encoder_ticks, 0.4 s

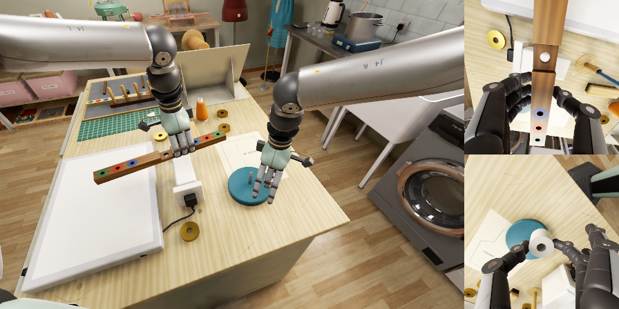R joints 119 10 -128 98 -55 24 12, 529 -53 172, -1 0 -100, -96 29 1, 32, tips 0 -26 144, 23 77 145, 0 24 147, -23 77 145. L joints 119 35 -121 93 -74 22 1, 571 240 225, 0 -1 -100, 81 58 -1, 29, tips 0 25 144, 23 -22 146, 0 -22 146, -23 -22 146. Torso joints 933. Base. Head 8 46. Camera 135 12 672, 68 10 -72, 14 -99 0
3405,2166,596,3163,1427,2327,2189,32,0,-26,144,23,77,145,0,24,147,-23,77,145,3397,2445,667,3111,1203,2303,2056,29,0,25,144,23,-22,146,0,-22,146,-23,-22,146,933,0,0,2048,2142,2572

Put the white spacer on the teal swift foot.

3338,2086,586,2975,1411,2368,2209,18,0,-10,139,23,78,145,0,0,138,-23,78,145,3398,2444,667,3112,1201,2304,2056,14,0,-5,131,23,-4,139,0,-4,139,-23,-6,140,934,0,0,2048,2141,2572
